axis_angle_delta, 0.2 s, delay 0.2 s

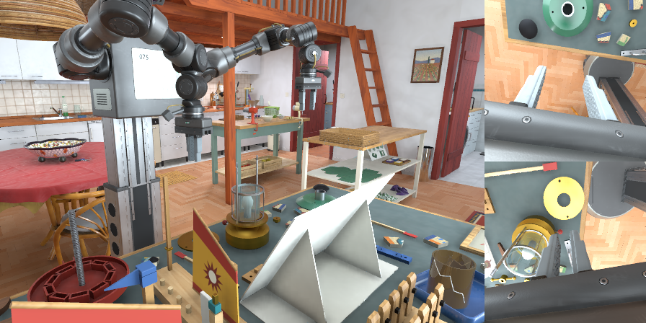R 391 -63 282, 0 0 -100, -99 -10 0, 15. L 474 488 406, 0 0 -100, -22 -98 0, 52. Base. Camera 1077 -663 490, -62 75 -24, 77 64 0

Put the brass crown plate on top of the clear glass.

right position: 0.2 0.5 -11.2; rotation: -0.12 -0.01 0.99 0.5
left position: 0.1 0.4 -0.3; rotation: -0.68 0.67 0.30 0.2
base: 0.0 0.0 0.0
